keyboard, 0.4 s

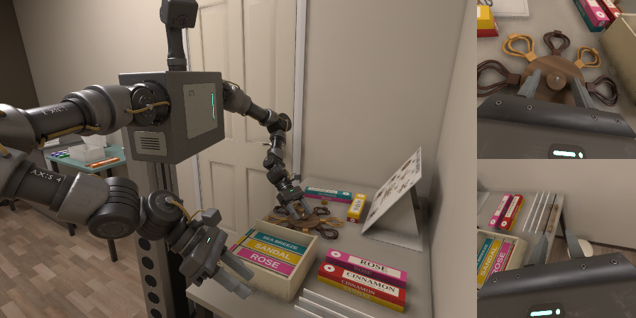R -1 373 405, 76 64 -15, -19 0 -98, 36. L 247 549 955, 42 60 -68, -85 0 -53, 60. Base. Camera 1423, -1 30 95, 100 4 0

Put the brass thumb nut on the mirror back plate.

L> d7 r45 w27 q3
